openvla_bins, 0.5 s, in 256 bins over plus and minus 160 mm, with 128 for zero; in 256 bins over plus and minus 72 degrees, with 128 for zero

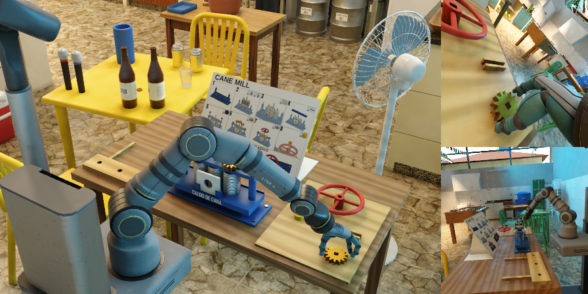R 315 285 1374, 1 85 52, 100 -2 2, 68, tips 13 0 105, 18 80 107, 3 82 105. Base. Camera 985, 0 -85 -52

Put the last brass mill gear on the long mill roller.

128 129 128 128 128 128 186 128 134 128 128 132 128 128 122 128 128 128 128
